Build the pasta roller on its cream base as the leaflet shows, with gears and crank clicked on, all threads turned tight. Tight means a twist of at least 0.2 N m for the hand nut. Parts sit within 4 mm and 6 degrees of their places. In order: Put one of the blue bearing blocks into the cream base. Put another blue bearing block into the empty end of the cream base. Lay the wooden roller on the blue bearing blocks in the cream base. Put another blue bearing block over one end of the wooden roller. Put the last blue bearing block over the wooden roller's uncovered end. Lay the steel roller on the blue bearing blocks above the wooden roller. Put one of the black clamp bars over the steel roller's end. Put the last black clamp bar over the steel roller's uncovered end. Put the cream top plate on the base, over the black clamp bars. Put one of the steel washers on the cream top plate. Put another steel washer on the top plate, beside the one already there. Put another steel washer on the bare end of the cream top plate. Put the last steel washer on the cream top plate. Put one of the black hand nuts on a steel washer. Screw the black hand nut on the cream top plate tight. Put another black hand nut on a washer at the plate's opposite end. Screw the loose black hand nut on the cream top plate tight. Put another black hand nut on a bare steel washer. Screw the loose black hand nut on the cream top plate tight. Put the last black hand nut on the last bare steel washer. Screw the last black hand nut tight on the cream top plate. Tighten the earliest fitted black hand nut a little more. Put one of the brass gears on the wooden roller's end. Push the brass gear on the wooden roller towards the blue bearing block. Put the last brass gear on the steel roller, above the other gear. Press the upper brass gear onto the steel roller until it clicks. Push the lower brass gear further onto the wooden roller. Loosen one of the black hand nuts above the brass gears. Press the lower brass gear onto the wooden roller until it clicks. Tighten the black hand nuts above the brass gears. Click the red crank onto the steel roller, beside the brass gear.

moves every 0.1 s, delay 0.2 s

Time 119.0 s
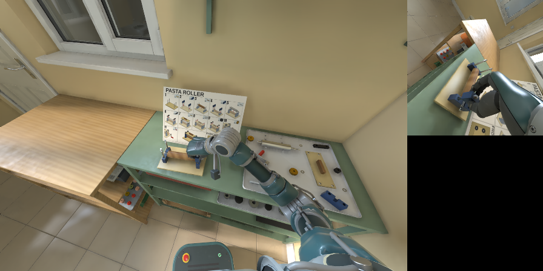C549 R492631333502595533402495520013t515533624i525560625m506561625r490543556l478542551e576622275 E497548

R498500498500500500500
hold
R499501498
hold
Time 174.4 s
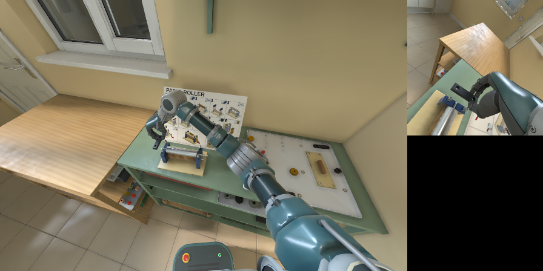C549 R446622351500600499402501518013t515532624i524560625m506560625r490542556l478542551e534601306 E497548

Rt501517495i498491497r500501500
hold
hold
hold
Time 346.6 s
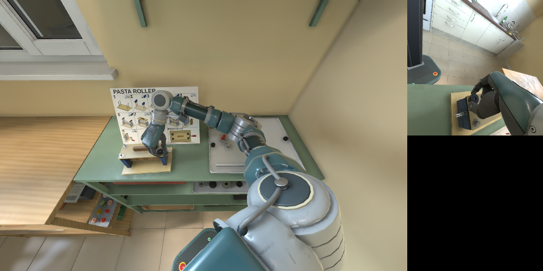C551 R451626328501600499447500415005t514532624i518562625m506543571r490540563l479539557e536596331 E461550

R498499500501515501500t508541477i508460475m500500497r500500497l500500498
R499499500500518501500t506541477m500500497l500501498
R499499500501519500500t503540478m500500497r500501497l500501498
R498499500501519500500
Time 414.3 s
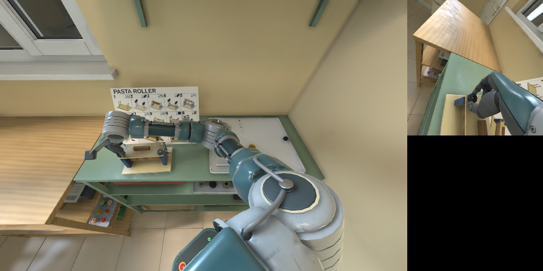C551 R408625325500600500412500547008t515531624i515565625m507544566r491540558l479539553e510598328 E461550

R500499500501530500500t500502500i500498500m500500501r500499501l500499501
R500500499501504499500t501500500i500501500m500500502l500499501
R500500499500474499500t501500500i500502500
R501501499500453499500t500499500i500503500
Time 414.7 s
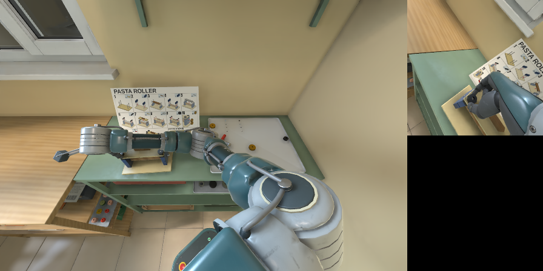C551 R408625325500600500451500587010t515529625i515565625m507544565r491540558l479540553e500602321 E461550

R501501499499444499500t500498500i500503500e533487520
R500500498499443500500t499496499i500504500
R500499498499446500500e515481514
R500498498499449500500m500500501r500500501l501500501
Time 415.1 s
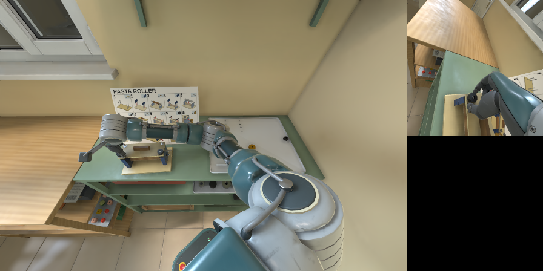C551 R408625325501600500407501538014t515527625i515569625m507544566r491540559l479539553e509599327 E461550

R499498499498450500500t500498500m500500504r500500502l500500504
R499498499498450501500m500500506r499501504
R499498499498449501500m500500506r499501504l500499503
R500498499499446500500m500500505r500500504l500500504
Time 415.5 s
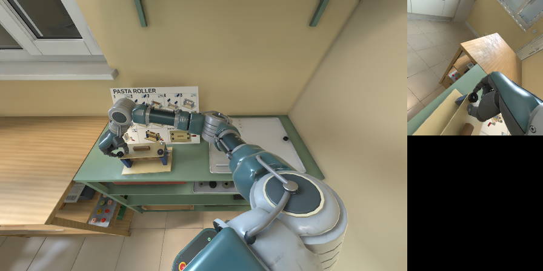C551 R408625325501600500407501464018t515524624i515571625m507544569r491540560l479539555e511592331 E461550

R499498499500443500500t500505500i500494500r500500504
R499498500500443500500t500507500i500492500
R500498499499458500500t500504500i500496499m500500499r500500501l501500500
R501498499500480499500t501506498i501492497m500500497r500500498l501500497
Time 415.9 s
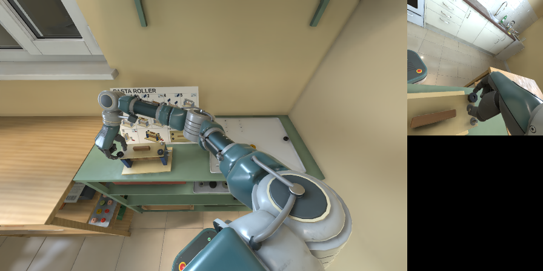C551 R408625325500600500461500408015t515526624i515569626m507543574r490540565l478539560e495586327 E461550

R502500500501509499500t501509497i502489496r500500497
R502501499501537500500m500500497r500500497e536518515
R502501499501553501500t501510498i501488497m500500497r500500497l501500497
R502501498501557501500t502509498m500500497r500500497
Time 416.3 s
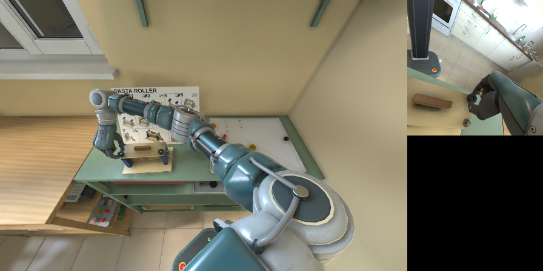C551 R409625325501600500474500404009t515531623i516565624m507544572r490540564l479539557e486582324 E461550

R501502498501556501500m500500497r500500497e545514511
R500502498501553501500m500500497r500500497l500500498e535513505
R500502498501551501500i502488497m500500497l500500498
R500502498501551501500m500500497r500501498l500501498
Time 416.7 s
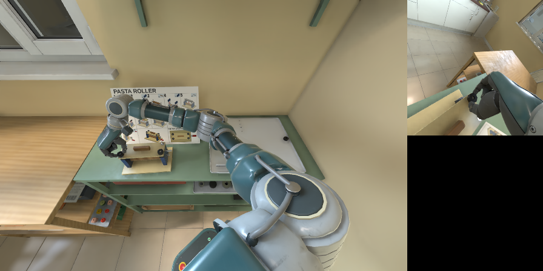C551 R408625325501600501412501452008t514531623i515566625m507544568r490540560l479539555e506590330 E461550

R500502498501551501500
R500501498501553501500m500501498r499501498l500501499
R500501498501556501500
R499500499502557502500
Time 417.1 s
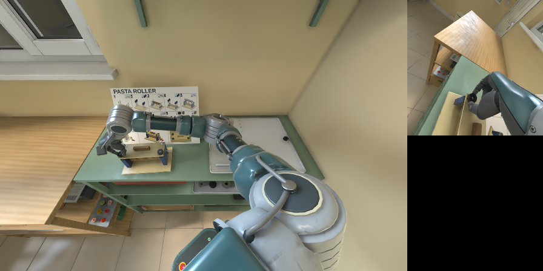C551 R408625325501600500403501524008t515531623i515565625m507544565r491540558l479540552e512594330 E461550

R499500499502554502500m500501499r500502499l500501499
R500500499501535501500
R500500499501514500500
hold
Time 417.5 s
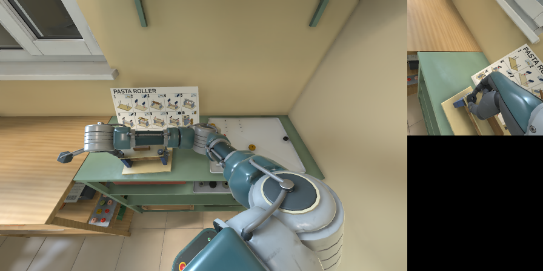C551 R408625325500600499447500585010t515530623i516564624m507545563r490542556l478541551e502599324 E461550

hold
Rt502508498i501493498
R499500499500497501500t500503499i500498499
R499501499500480500500t500499500i500501500
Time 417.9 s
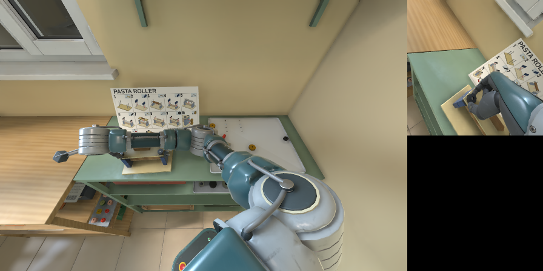C551 R408625325500600500451500587010t515530623i516564624m507545563r490542556l478541551e499600322 E461550

R500501499500462500500t500499500
R501501499500454500500t500499500i500502500
R501500498499452500500t499498500i500503500
R500500497499451500500
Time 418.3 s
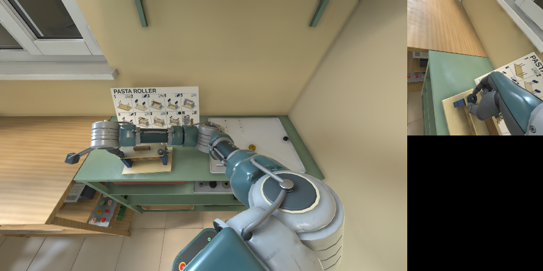C551 R408626325500600500423500564013t515527624i515565625m507545563r490542556l478541551e505599325 E461550

R499499497499450500500
R499499498499450500500
R499498499499451500500
R500498499499451500500m500500501
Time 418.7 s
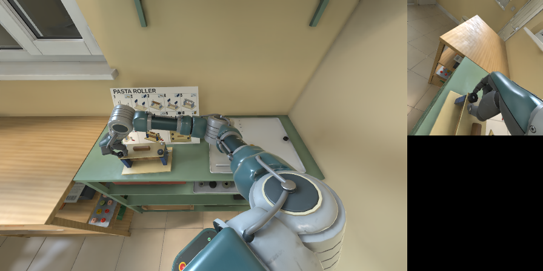C551 R408626325501600501400501497016t515526624i515568625m507545563r490542556l478541551e513594330 E461550

R500498499499451500500i500499500
R499498499499451500500t500499500m500499502r500499502l500499501
R499498499499451500500t501501501i500500501m499498511r500498510l501498509
R500498499500451500500t501503501i500502501
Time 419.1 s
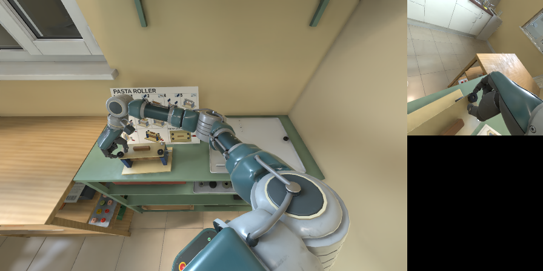C551 R408626325500600500426500432016t515526624i515568625m507545564r490542556l478541551e505590330 E461550

R500498499500455500500
R500499499500472499500t500505500
R501500499500493499500t500505500
R502501499501521500500t500502499i500496499l500500499
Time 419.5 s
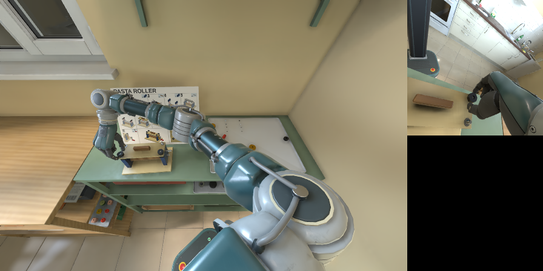C551 R408625325499600500484500401014t515528625i515571626m506543574r490540566l479539560e487582324 E461550

R502501498501544501500t500506498i500491498m500500498r500500498l500500498e545520519
R502501498501555501500t501511497i501486497m500500497r500500497l500500497
R501501497501557501500t502512497i502486497m500500497r500500497
R499501497500554501500t502511497m500500497r500500497l501500497
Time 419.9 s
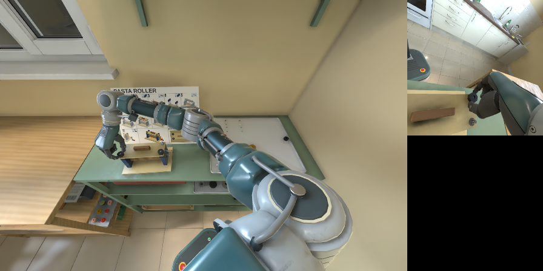C551 R409625325500600501448500414009t514532624i515568625m506543573r490540565l479539559e494585327 E461550

R499501497500552501500t502511496m500500497r500500497e529514502
R499501498501551501500t502512496m500500497r500500497l501501498
R499500498501550501500m500500497r500500497l500500498
R500500498501551501500t503513496m500500497l500500498
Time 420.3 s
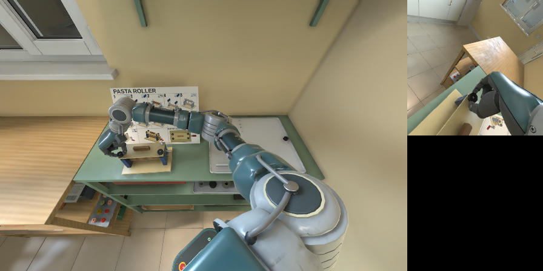C551 R408625325501600500403501476008t514532624i516566625m506543569r490540561l479540555e510591331 E461550

R499500498501554501500m500500497r500501497l500500498
R499500499501556501500
R498499500502557501500m500501498l500501498
R498498499502546501500t501507498i500494498m500500499l500500499
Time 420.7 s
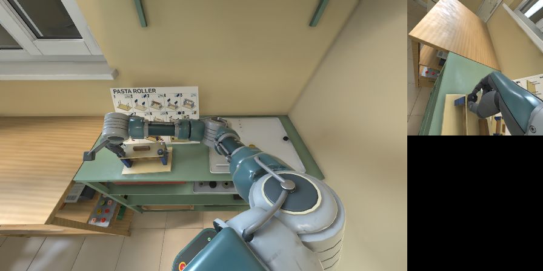C551 R408625325500600499414500550008t515531624i516566625m506543565r490541558l479540553e510596329 E461550

R499498499501525500500t500502500i500501500m500500501r500499501l500500501
R500499500500497500500t501500500i500502500
R500500500500469499500t501500500i501502500
R500501499500450499500t501499499i500503500
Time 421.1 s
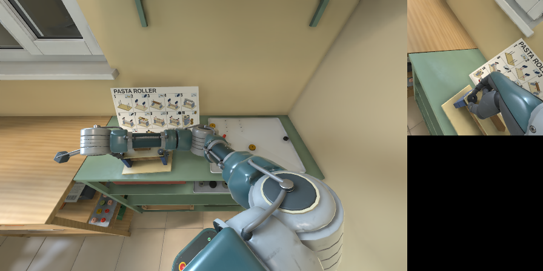C551 R408626325499600500450500587011t514529624i516566625m506544565r490540558l478540552e500600323 E461550

R500500499499443499500i500503500
R500499499499444499500t500498499e523481516
R500499499499447500500t499499500i500500501
R500498499498449500500t500497500m500500503r500500502l500500502
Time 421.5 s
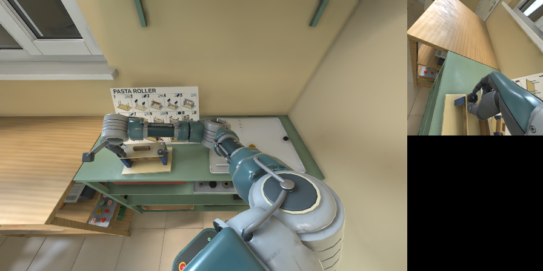C551 R408626325501600500406501534013t516528624i516569625m506544566r490540558l478540553e510597328 E461550

R499498498498449500500t499497501i499500500m500500506r500500504l500499504
R499497499498449501500t500497501m500500506
R499498499499448501500m500499503
R499498500499446500500t500501500i499498500m500500504r500500504l501500503
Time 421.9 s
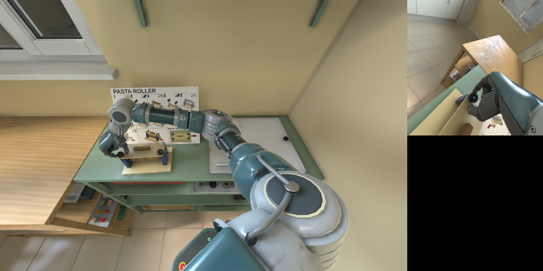C551 R408626325501600501408501460017t515525624i516570626m506543570r491540561l478540556e510590331 E461550

R499497500499444500500t500505500i499496500
R500497500499444500500i500495500m500501502
R500498499500461500500t500505500i500499500l500500501
Rt500504500
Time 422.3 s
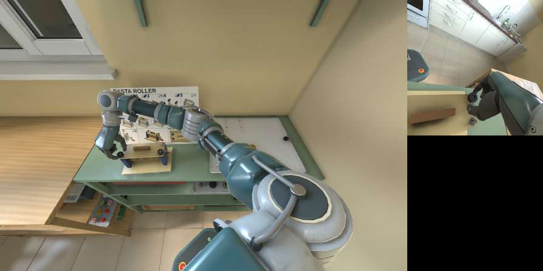C551 R408626325500600500465500406014t515526624i515569626m506543574r491540565l479539559e494585327 E461550

R502501499501516500500t500504500e516506508
R502502499501541500500t500500499i500497500
R503502498501554500500t501505498i501491498m500500499r500500499l500500499
R501501497501557501500t501510497i502485496m500500497r500500497l500500497
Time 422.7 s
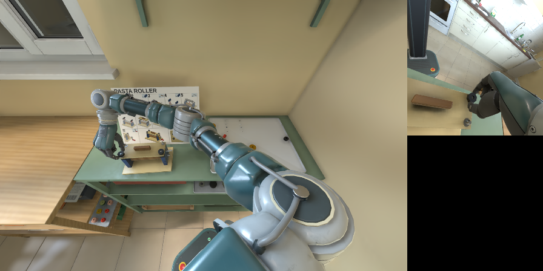C551 R408626325500600501470500405011t515530624i515568626m506544574r491540566l479539560e487581325 E461550

R500500498501555501500t501513496i502484495l501500497e544511511
R499500498500553501500m500500497r500500497e533509506
R499500499501551502500t502512497i502486496m500500497r500500497l501501498
R499500499501550502500m500500497l500500498
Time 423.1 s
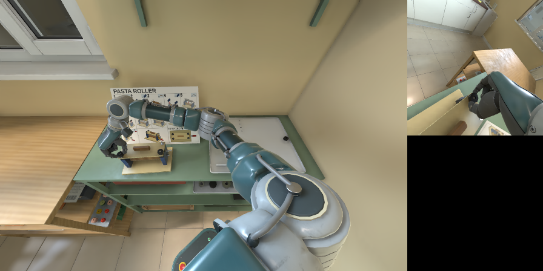C551 R408625325501600501411501455008t514532623i515566625m506544571r491540563l479539557e507588331 E461550

R500500499501550501500m500500497r500500497l500500498
R500499500501552501500m500500497r499500497l500500498
R499499500501554501500
R499498500502556501500m500500497r500501498l500501498
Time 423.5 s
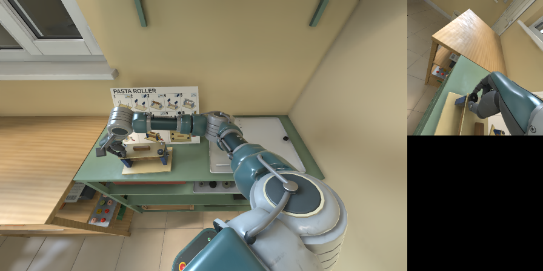C551 R408626325500600500404500527008t515532624i516566625m506544568r491540560l479540555e513592332 E461550

R499498501502551501500t501510497i501489497m500500497l500501498
R500498500502531501500t501510497i501492498
R500498500501511500500t501511497i501491498m500501498r499501499l500501499
Rt502514496i501490497l500501499
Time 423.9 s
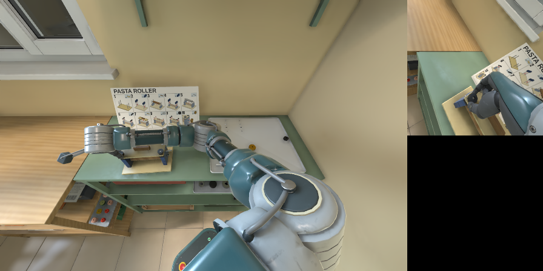C551 R408626325500600500447500585009t515530624i516564625m507544564r491541557l479541552e502597326 E461550

Ri501489497r499501499
Rt501510497i501492498
R500499500500500500500t500503499i500498499
R500499501500495500500t499499500i500501500r500499501l500499500
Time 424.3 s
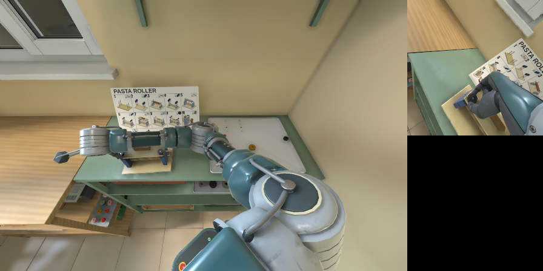C551 R408626325500600500451500587009t515530624i515564625m506545563r490542556l478542551e500597324 E461550

R500499500500475499500t500499500i500502500
R501500499499454499500t499499500i500502500
R501500499499444499500t499498500i500503500
R501500499499443500500t499497500i500504500
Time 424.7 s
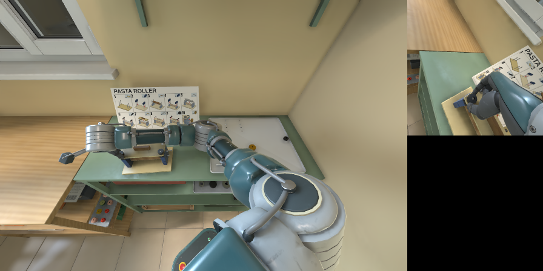C551 R408626325501600500432500573013t516528624i515566625m506545563r490541557l478541551e503597326 E461550

R500500498498446501500t500497500i501504500e517481513
R499499498498450501500i500502500
R499497499498452501500t500498500i500500501m500499505r500500503l501499503
R499498499498452501500i499499500m500499506r500499504
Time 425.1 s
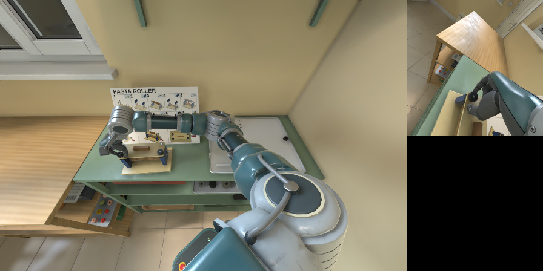C551 R408626325501600501400501503018t515525624i516571625m506545563r490541557l478541551e513591332 E461550

R499498499499451500500m500500506l501499506
R499498499499448500500m500500506r500500505
R499497499499445500500t500505500i500495500m500500506r500500505l501500505
R499497500499443500500i500490500
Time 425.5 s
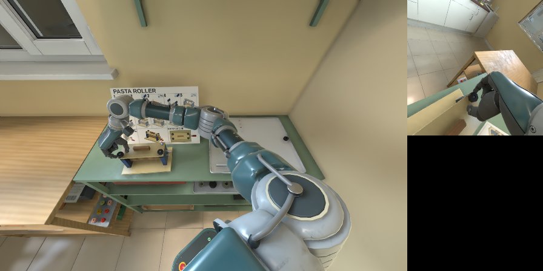C551 R408626325501600500423501436018t515523624i515570625m507544569r490540561l478539556e507587332 E461550

R500498500500452500500i500501500
R501499500500473500500t500504500
R502500500501500500500t500504500
R502500499501529500500t500504500e530511514
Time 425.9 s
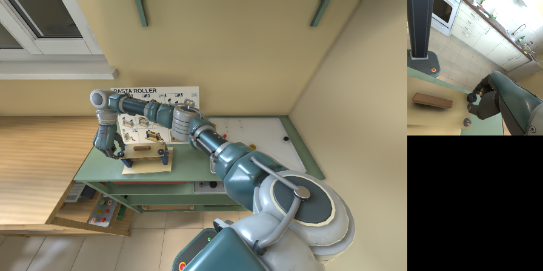C551 R408625325500600500485500401013t515528624i515568626m507544574r490540566l479539560e487580325 E461550

R502501498501548500500t500501500i500497500
R502502497501556501500t501505499i501491499m500500498r500501499l500500499
R500501497501556501500t501500500i500499500m499500500r500501500
R499501498500553501500t501506499i501495499m500500499r500500499
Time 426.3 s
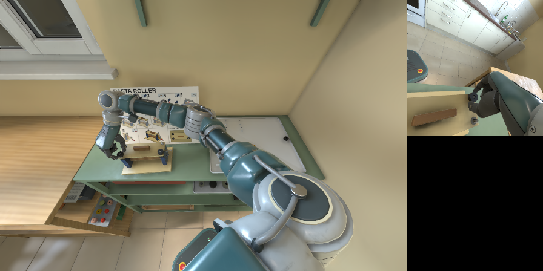C551 R409625325501600501443501418010t515532624i515570626m507544574r490540566l479539560e495583329 E461550

R499501498501550501500t501511497i501490498m500500497r500500497l500500497
R499500498501548501500t501514495i501486496
R499500497501547501500m500500497r500500497l501500497e508508498
R499499498501549501500t503515496m500500497r500500497l501501498
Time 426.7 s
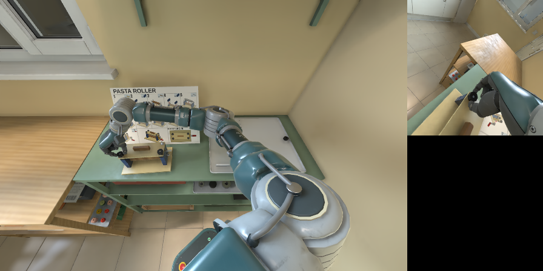C551 R408625325501600500402501480008t514533624i516568625m506544571r490540563l478540557e512588333 E461550

R498499499501552501500m500500497l501501498
R498498500502554501500t504515496m500500497r500500497l500501498
R498498500502556501500m500500497l500500498
R498498500502546501500t502509498i501495499m500500499r500500499l500500499
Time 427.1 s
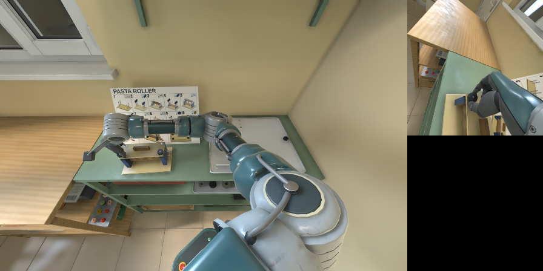C551 R408626325500600499414501551008t513532624i515566625m507544568r490540560l479540554e511592331 E461550

R499498500501525500500t500501500i500501500m500500501r500500501l500500501
R499498501501500500500t501500500i500502500m500500502
R500500500500474499500t502500499i500503500
R500500499499458499500t502500499i500503500
